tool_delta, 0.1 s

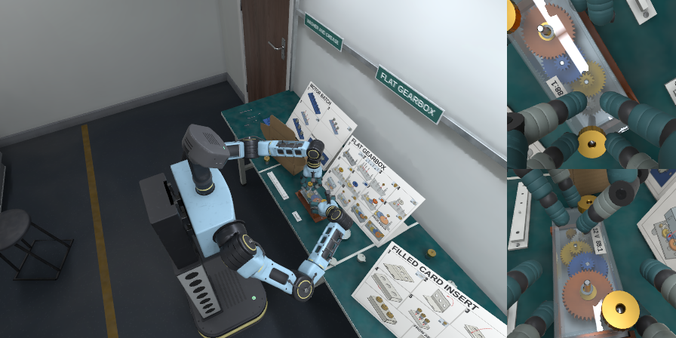R 251 1172 783, -21 58 79, 97 0 26, 72, tips 18 -44 131, 19 44 131, -19 33 132, -19 -35 133. L 220 1160 864, -1 99 -13, -99 0 14, 8, tips 19 14 130, 19 -11 129, -19 -17 131, -19 18 131. Base. Camera 1259, -3 76 64, 100 4 0

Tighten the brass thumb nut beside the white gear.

R500500500t500500500i500500500m500487498r500513499 L496511499489500575492t500495498i500508497m500513495r500485494 B500500500
